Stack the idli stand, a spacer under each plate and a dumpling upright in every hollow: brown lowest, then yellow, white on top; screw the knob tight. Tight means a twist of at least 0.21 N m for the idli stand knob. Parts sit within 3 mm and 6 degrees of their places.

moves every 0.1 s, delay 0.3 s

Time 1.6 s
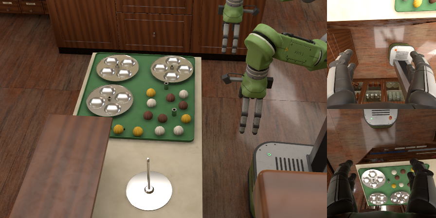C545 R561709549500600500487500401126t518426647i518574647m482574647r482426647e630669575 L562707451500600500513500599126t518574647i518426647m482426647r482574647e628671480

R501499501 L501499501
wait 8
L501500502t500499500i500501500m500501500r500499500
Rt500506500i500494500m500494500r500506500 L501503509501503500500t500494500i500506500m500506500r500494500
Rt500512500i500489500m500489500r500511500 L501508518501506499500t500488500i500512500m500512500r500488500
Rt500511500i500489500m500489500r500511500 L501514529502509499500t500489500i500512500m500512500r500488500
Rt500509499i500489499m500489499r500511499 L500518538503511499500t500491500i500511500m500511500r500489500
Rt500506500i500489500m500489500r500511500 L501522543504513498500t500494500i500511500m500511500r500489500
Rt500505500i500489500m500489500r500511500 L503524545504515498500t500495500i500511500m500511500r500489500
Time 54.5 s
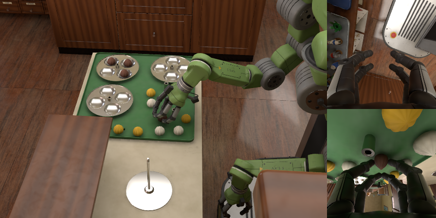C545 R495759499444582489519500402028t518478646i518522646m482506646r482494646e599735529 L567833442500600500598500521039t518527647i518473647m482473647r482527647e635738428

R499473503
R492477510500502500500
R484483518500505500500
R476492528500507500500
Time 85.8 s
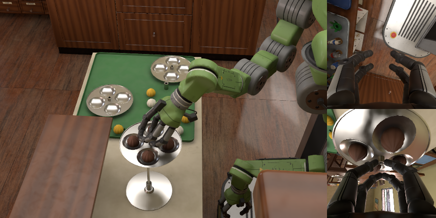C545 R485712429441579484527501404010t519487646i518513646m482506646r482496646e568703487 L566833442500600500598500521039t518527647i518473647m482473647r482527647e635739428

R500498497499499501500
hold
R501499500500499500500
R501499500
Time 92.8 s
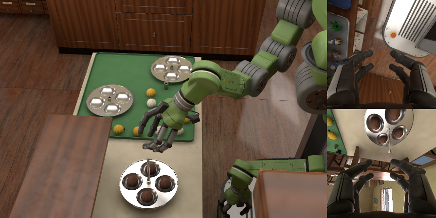C545 R489713434440579486525502403041t519472647i518529646m482528646r482472646e571707489 L566833442500600500598500521039t518527647i518473647m482473647r482527647e635739428

R518523544500512498500
R518523544500511498500
R518524544501510498500
R518525544501509499500
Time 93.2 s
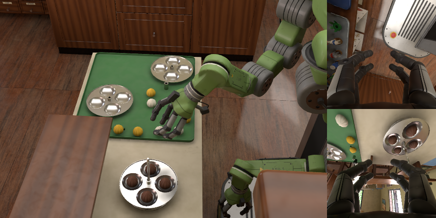C545 R496721451440579492514501401041t519472647i518529646m482528646r482472646e577715498 L567833442500600500598500521039t518527647i518473647m482473647r482527647e635739428

R518525544500509499500
R518525544500509498500
R518525544501509498500
R518525543501509499500
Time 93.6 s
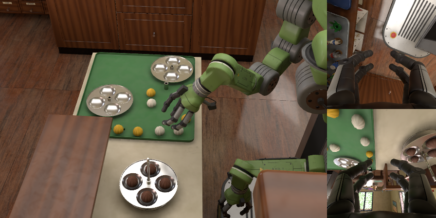C545 R504731470440580500500500400041t519472647i518529646m482528646r482472646e587725510 L567833442500600500598500521039t518527647i518473647m482473647r482527647e635739428

R518524542500509499500
R516522538500508499500
R511516527501506499500
R507509516501504499500
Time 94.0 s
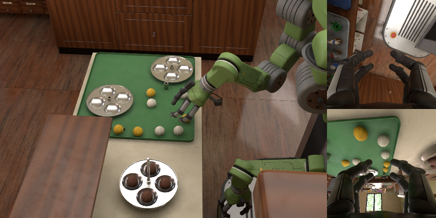C545 R512742488442581507488500401041t519472647i518529646m482528646r482472646e598732522 L567833442500600500598500521039t518527647i518473647m482473647r482527647e635739428

R504506509
R502504506
R502502504500501500500
hold
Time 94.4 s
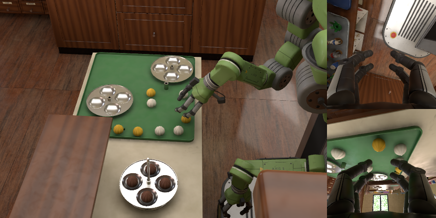C545 R517748499444582511480500402041t519472647i518529646m482528646r482472646e606736530 L567833442500600500598500521039t518527647i518473647m482473647r482527647e635739428

R501500501
hold
hold
hold
hold
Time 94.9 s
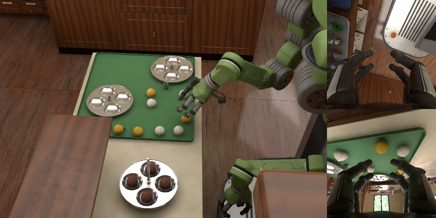C545 R517748500444582512479500402041t519472647i518529646m482528646r482472646e607736530 L567833442500600500598500521039t518527647i518473647m482473647r482527647e635739428

R499501500
hold
R500500500
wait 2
R501507500
R501515500
R501518499
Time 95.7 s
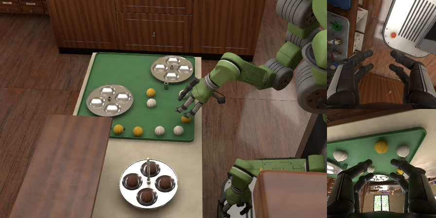C545 R517748500444582512479500402041t519472647i518529646m482528646r482472646e607736530 L567833442500600500598500521039t518527647i518473647m482473647r482527647e635739428

R501517500
R501515500e505502504
R500513500e504501504
R501508500e502501502
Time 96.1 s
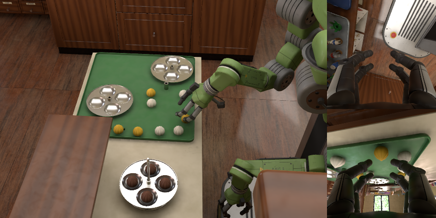C545 R517756499444582512479500402041t519472647i518529646m482528646r482472646e609739531 L567833442500600500598500521039t518527647i518473647m482473647r482527647e635739428

Re501501501
hold
Rt500503500i500498500m500498500r500502500
Rt500505500i500496500m500496500r500505500
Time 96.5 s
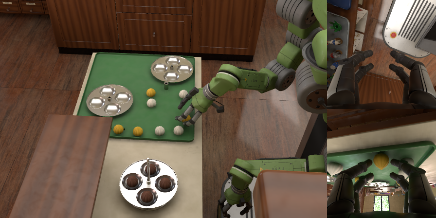C545 R517759499444582512479500402041t519472647i518529646m482528646r482472646e610739532 L567833442500600500598500521039t518527647i518473647m482473647r482527647e635739428

Rt500505500i500496500
Rt500505500i500496500m500496500r500505500
Rt500505500i500496500m500496500r500505500
Rt499500500i500501500m500496500r500505500
Rt500499500m500496500r500505500
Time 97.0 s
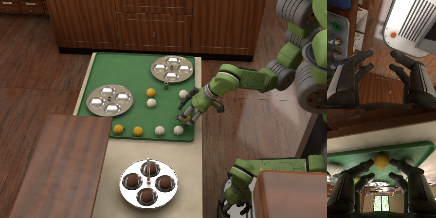C545 R517759499444582512479500402033t519477647i518525646m482524646r482476646e610739532 L567833442500600500598500521039t518527647i518473647m482473647r482527647e635739428

Rm500496500r500505500
Rm500496500r500505500
Rm500496500r500505500
Rm500496500r500505500
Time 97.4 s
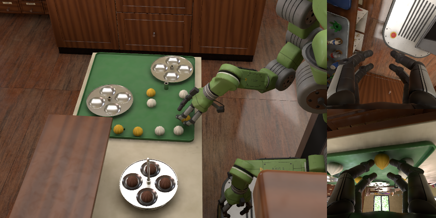C545 R518759499444582512479500402033t518477647i518526647m482520646r482481646e610739532 L567833442500600500598500521039t518527647i518473647m482473647r482527647e635739428

Rm500496500r500505500
Rm500496500r500505500
Rm500496500r500505500
Rm500496500r500505500
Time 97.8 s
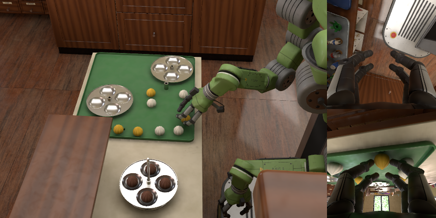C545 R517759499444582512479500402034t519477647i518526646m482516646r482487647e610739532 L567833442500600500598500521039t518527647i518473647m482473647r482527647e635739428

Rm500496500r500505500
Rm500496500r500504500
Rm500496500
Rm500496500
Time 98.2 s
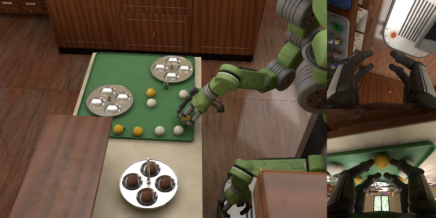C545 R517759499444582512479500402034t519477647i518526646m482511646r482493647e610739532 L567833442500600500598500521039t518527647i518473647m482473647r482527647e635739428

Rm500495500
Rt500504499i500496499m500497498r500505498
Rt500507498i500491498m500492496r500510496
Rt500502499i500495500m500496499r500502499
Rt500503499i500496499m500494498r500505497
Rt500506498i500492498m500490496r500509496
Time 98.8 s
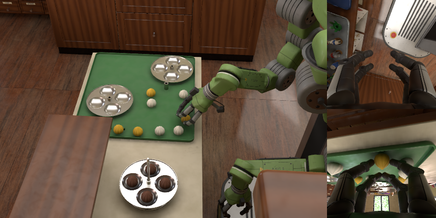C545 R517759499444582512479500402032t519478647i518526646m482508647r482495647e610739532 L567833442500600500598500521039t518527647i518473647m482473647r482527647e635739428

Ri500493498
hold
Ri500493498
hold
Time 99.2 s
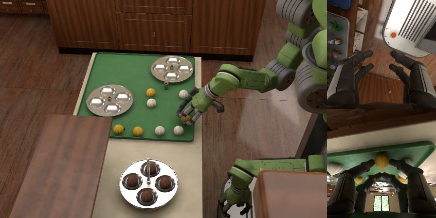C545 R517759499444582512479500402030t519479646i518524646m482507647r482495647e610739532 L567833442500600500598500521039t518527647i518473647m482473647r482527647e635739428

hold
R500490500
R500480500
R499475501
R497473502
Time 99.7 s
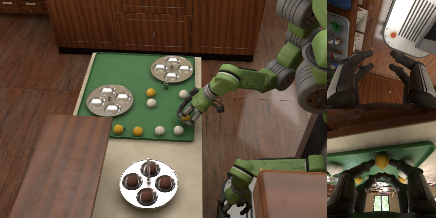C545 R517758499444582512480500402028t519480646i518524646m482507647r482495647e610739532 L567833442500600500598500521039t518527647i518473647m482473647r482527647e635739428

R489477506501504500500
R479484510501507500500
R467492515500510500500
R458498520500513500500
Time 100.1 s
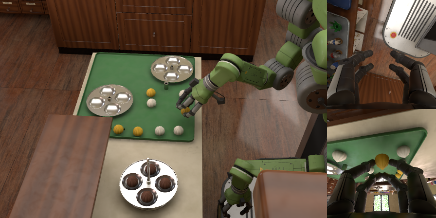C545 R516748500444582512479500402028t519480646i518524646m482507647r482495647e607736530 L567833442500600500598500521039t518527647i518473647m482473647r482527647e635739428

R454501522500515500500
R453502523500515501500
R453501523500515501500
R454501523500515501500
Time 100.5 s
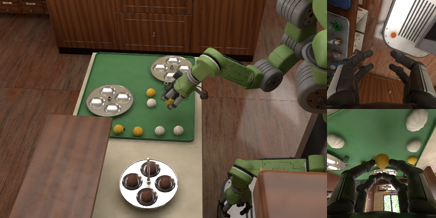C545 R501745508447582522463501407028t519480646i518524646m482507647r482495647e595733525 L567833442500600500598500521039t518527647i518473647m482473647r482527647e635739428

R454501523500514501500
R454501523500514501500
R456501522500514501500
R459501520500512502500
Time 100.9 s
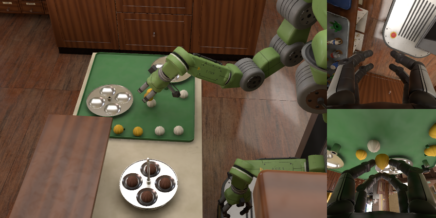C545 R480746518454582534442501418028t519480646i518524646m482507647r482495647e577729521 L566833442500600500598500521039t518527647i518473647m482473647r482527647e635739428

R471500514500508502500
R485499508500505501500
R493499504499503501500
R496500502
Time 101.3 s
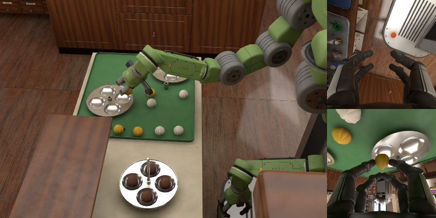C545 R460747529462582543426501432028t519480646i518524646m482507647r482495647e556718520 L566833442500600500598500521039t518527647i518473647m482473647r482527647e635739428

R497500502500501501500
R498500502
hold
hold
